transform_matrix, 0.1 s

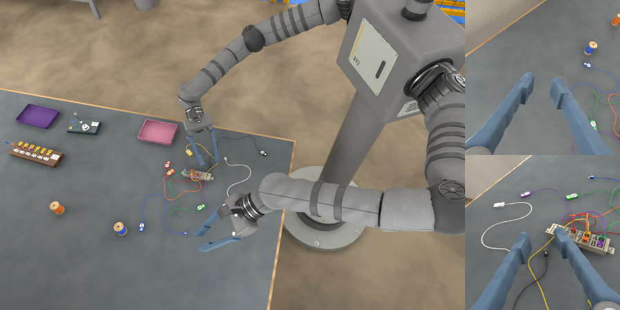R 634 -6 41, -2 90 -44, 100 2 -1, 36. L 732 319 186, 77 0 -64, 0 -100 0, 26. Camera 730 610 1016, -16 -52 -84, -95 31 -2
right matrix: -0.004 1.000 -0.020 0.634 0.439 0.019 0.898 -0.006 0.898 -0.005 -0.439 0.041; gripper: 0.036
left matrix: 0.643 0.000 0.766 0.732 0.000 -1.000 0.000 0.319 0.766 0.000 -0.643 0.186; gripper: 0.026

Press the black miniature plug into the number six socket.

right matrix: -0.005 1.000 -0.020 0.634 0.439 0.020 0.898 -0.007 0.898 -0.005 -0.439 0.029; gripper: 0.014
left matrix: 0.643 0.001 0.766 0.732 0.001 -1.000 0.000 0.319 0.766 0.001 -0.643 0.186
